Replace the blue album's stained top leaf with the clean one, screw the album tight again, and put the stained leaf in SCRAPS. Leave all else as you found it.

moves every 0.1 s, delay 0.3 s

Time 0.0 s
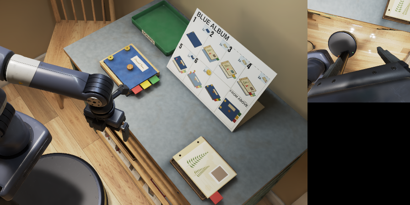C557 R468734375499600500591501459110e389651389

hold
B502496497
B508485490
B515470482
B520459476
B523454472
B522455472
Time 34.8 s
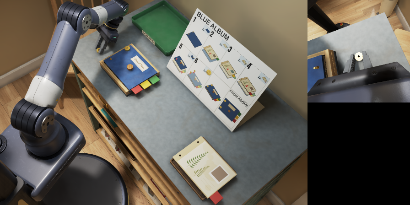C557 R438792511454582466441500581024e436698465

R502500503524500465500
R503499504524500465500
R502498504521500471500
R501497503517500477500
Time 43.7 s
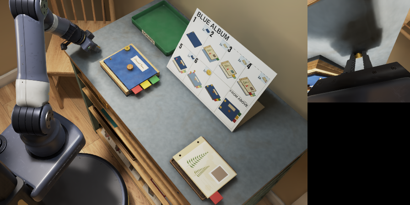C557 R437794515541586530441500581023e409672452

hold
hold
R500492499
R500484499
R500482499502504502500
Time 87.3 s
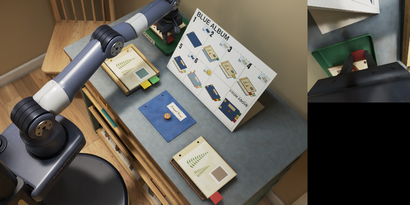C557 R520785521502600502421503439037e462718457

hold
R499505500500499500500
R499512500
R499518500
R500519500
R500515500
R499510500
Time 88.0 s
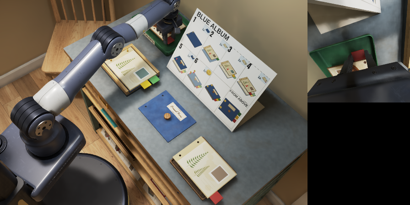C557 R520787521502600502421503438037e463720457

R499505500
hold
hold
hold
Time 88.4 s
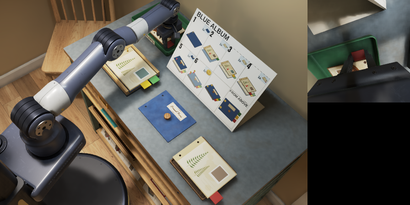C557 R520794521502600502421503438037e463723458

hold
hold
R500498498
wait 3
R499500499500500500510
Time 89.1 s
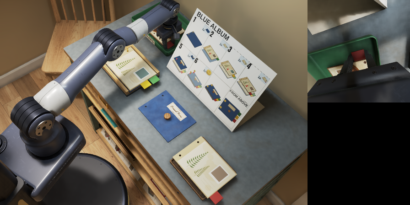C557 R520795521502600502421503438037e463723458

R499499499500500500507
hold
hold
hold
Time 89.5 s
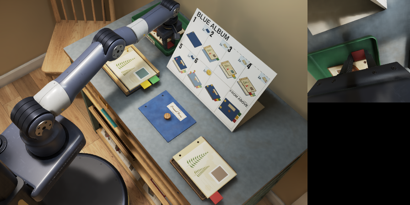C557 R520795521502600502421503438042e463723458

hold
R500495499
R500489499
R499483499
R498480499
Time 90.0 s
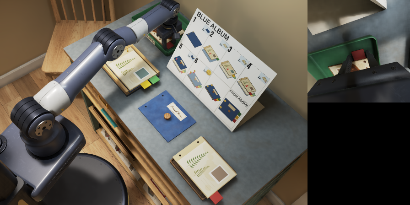C557 R520794521502600502421503438044e463723458

R495477496
R490477492500500500504
R481483485
R472491479
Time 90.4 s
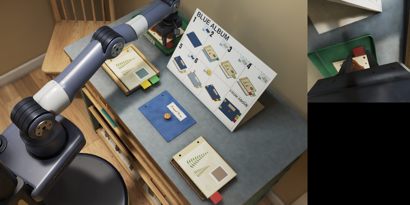C557 R520787521502600502421503438044e462720457

R464496472
R460499467
R461500460
R467500454
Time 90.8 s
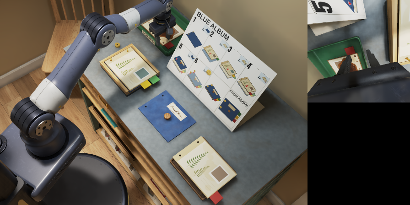C557 R511781514502600502422503438048e457700453

R480500449
R492500446
R505500445
R515499445
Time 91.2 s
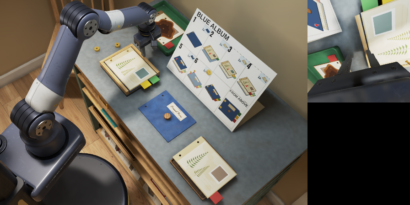C557 R496781496503600503422504438048e448679442

R520499446
R521499448
R522500447
R522500447499500500500
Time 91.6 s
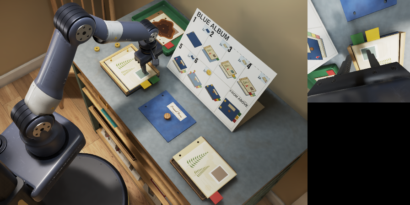C557 R499781472502600503421503438048e447670430

R522500447
R522499448499500500500
R521499448
R521499448499500500500
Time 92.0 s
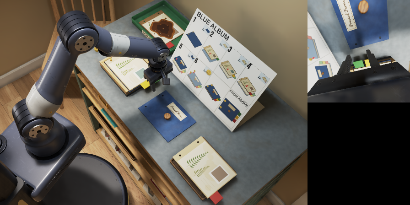C557 R509781450502600502422503438048e451668419

R521500448
R522500448499501501500
R521499449
R521499448499500500500
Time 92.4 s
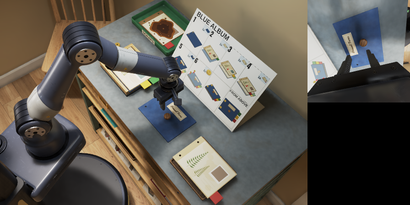C557 R519781427501600502422502438048e456668409

R521500448
R522500447
R521500448499500500500
R521499449
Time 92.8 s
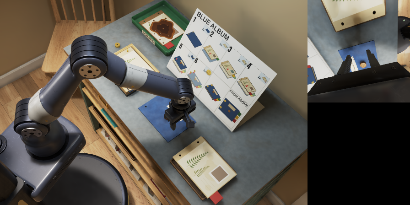C557 R528781405500600502421501438048e461670399

R521499449
R521500448499500500500
R521500448
R521499448
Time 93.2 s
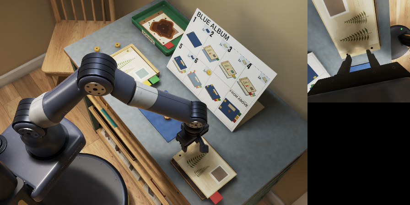C557 R538781383500600501421501438048e467675388

R521499449
R520500451
R518500457
R515499464
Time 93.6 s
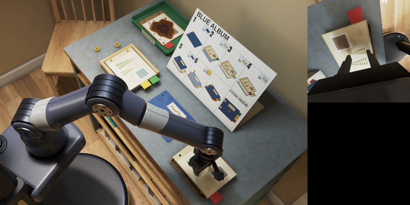C557 R548781360500600501421500438048e473684377

R511499473
R507499481
R503499490
R501499497499501500500
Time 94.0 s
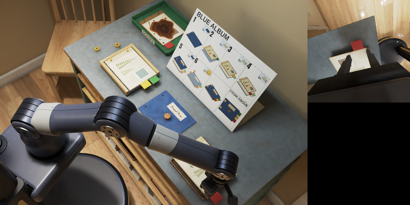C557 R556782342500600501421500438048e479696367

R500499501
hold
hold
hold
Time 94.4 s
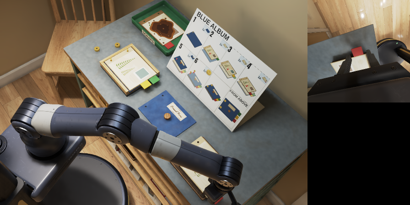C557 R558781339500600500421500439048e480700365

hold
R499500502
hold
hold
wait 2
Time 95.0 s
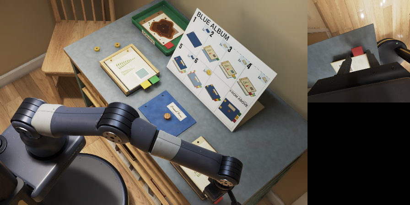C557 R557782339500600500421500439048e480700365

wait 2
R501501501500500500497
R502504502
R501509502
R500512501
R499514500
R499512500
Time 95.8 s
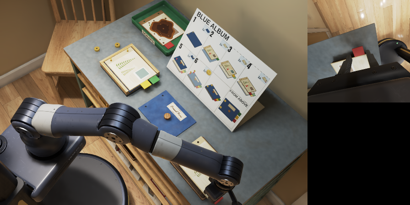C557 R558783340500600500421500439045e481701365

R499507500
hold
hold
R499499501500500499465
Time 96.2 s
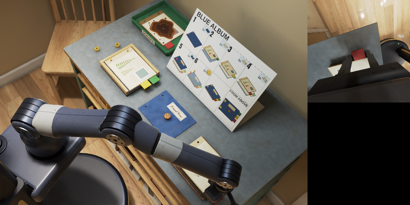C557 R558789340500600500421500439045e482703365

hold
R499499500
hold
hold
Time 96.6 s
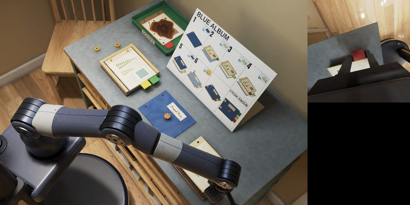C557 R558789340500600500421500439041e482703365

hold
R499496500
R499492501
R498483503
R496476505
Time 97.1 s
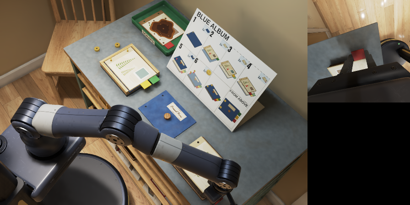C557 R558789340500600500421500439037e482703365

R491477513
R485485522
R479492532
R475497540
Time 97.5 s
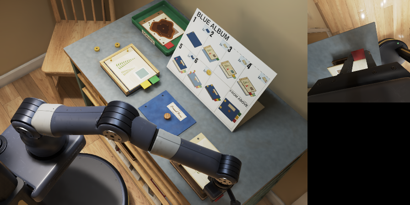C557 R557782341501600500421500439037e480699366

R472499544
R470499546
R469499547501500501500
R469499547
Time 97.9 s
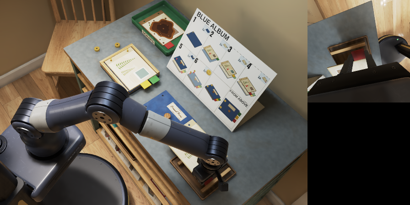C557 R548779356501600500421500439037e474686373

R469499547
R469499547
R469499547
R470499547
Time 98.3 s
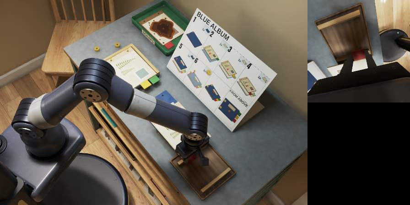C557 R535779376500600500421500439037e466674383

R470499547
R469499547
R469499547
R469499547
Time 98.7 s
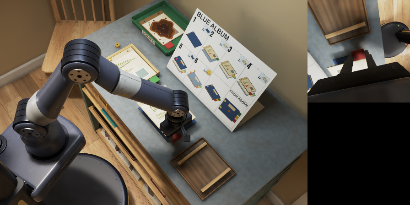C557 R521779396500600499421500439037e457667392

R470499546
R470500547
R470500547
R470499546
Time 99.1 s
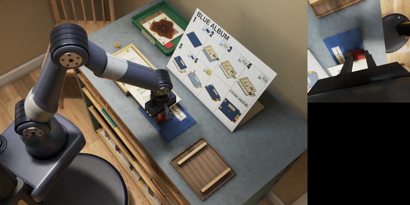C557 R508779416500600499421500439037e449662401

R471499544
R473499542
R477500535
R482500528
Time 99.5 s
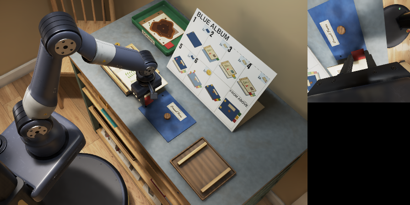C557 R495779436500600499421500439037e442660409

R488502518
R493503510
R497503504
R499501501501500500500
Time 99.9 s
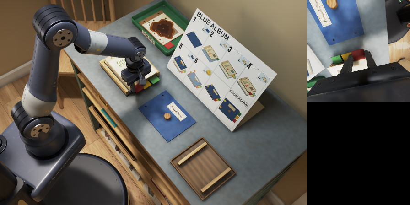C557 R486779450500600499421500439037e438659416

hold
hold
hold
hold
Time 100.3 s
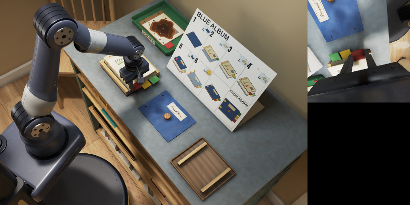C557 R484780452500600500421500439037e438660417

R501499498
hold
hold
hold
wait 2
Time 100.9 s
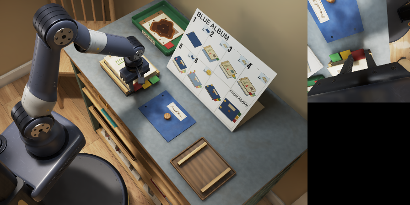C557 R485780451500600500421500439037e438660417

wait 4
R500501500
R500503500
R500504500
R500504500
R500504500
R500505500
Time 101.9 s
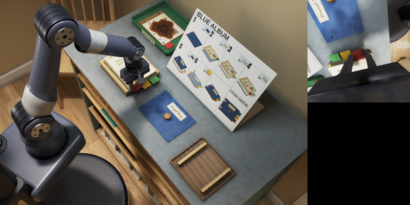C557 R485781451500600500421500439037e438660417

R500505499
R500505499
R500505500
R500505500
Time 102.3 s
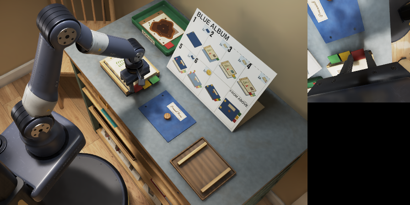C557 R485783451500600500421500439037e440661418

R500504500
R499502499
R499501499
hold
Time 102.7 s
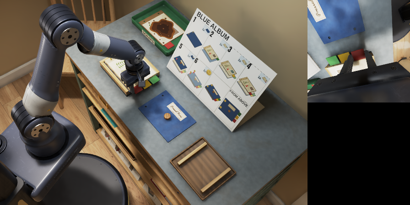C557 R485786452500600500421500439037e441662419

hold
R500500499500500500510
R500500499500500500508
hold
R500500500
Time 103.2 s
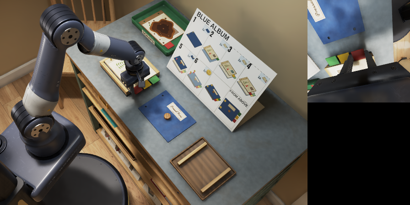C557 R485786451500600500421500439037e441662420

hold
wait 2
R499496499
R500491499
R503486497500497500500
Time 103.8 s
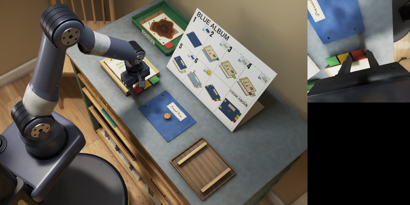C557 R485786451500600500421500439045e442662420

R508485493500492500500
R515490486500485500500
R522496481500477500500
R529499475500467500500
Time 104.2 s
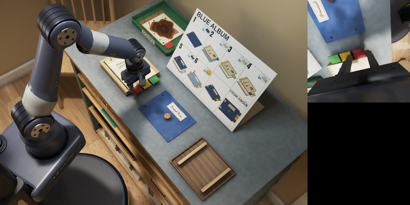C557 R486782451500600500423500436045e440661418

R534500471499459500500
R538500468499454499500
R538499468499451499500
R535499470499452500500
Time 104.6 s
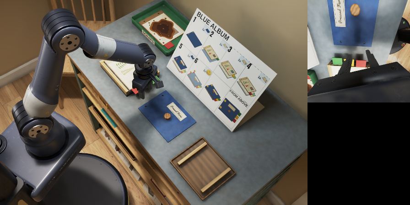C557 R496780442500600500454500411045e443661414

R530501474499454500500
R523506480500462499500
R516511486500471499500
R509513492499480500500
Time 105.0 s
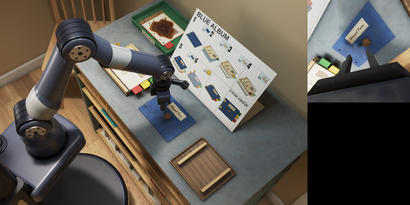C557 R513780429499600500523500403045e452665409

R503513496499487500500
R500508499
hold
hold
